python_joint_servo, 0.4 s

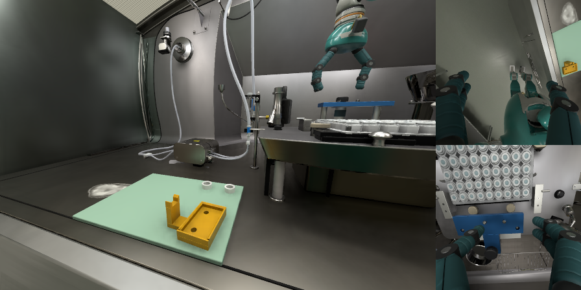R joints 80 125 -62 84 -69 106 138, 243 -629 1176, 0 1 -100, 89 45 0, 82, tips 0 -50 146, 12 48 147, -12 50 147. L joints 115 65 -60 94 -62 115 -26, 397 190 1249, 0 0 -100, 0 -100 0, 126, tips 0 75 145, 12 -74 147, -12 -74 147. Torso joints 482. Base. Head -45 12. Camera 174 -65 1092, 69 -69 -21, -71 -71 0
right.servo_j([1.393, 2.174, -1.083, 1.474, -1.196, 1.856, 2.413])
right.gripper.move(0.082)
right.move_thumb(0.000, -0.050, 0.146)
right.move_index(0.012, 0.048, 0.147)
right.move_middle(-0.012, 0.050, 0.147)
left.servo_j([1.999, 1.138, -1.047, 1.646, -1.082, 2.013, -0.456])
left.gripper.move(0.126)
left.move_thumb(0.000, 0.075, 0.145)
left.move_index(0.012, -0.074, 0.147)
left.move_middle(-0.012, -0.074, 0.147)
torso.move(0.482)
base.move(0.000, 0.000, 0.000)
head.move(-0.785, 0.208)

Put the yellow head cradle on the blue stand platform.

right.servo_j([1.447, 2.208, -1.032, 1.884, -1.079, 1.793, 2.412])
right.gripper.move(0.096)
right.move_thumb(0.000, -0.056, 0.145)
right.move_index(0.012, 0.055, 0.146)
right.move_middle(-0.012, 0.056, 0.146)
left.servo_j([2.004, 1.139, -1.045, 1.648, -1.080, 2.014, -0.453])
torso.move(0.481)
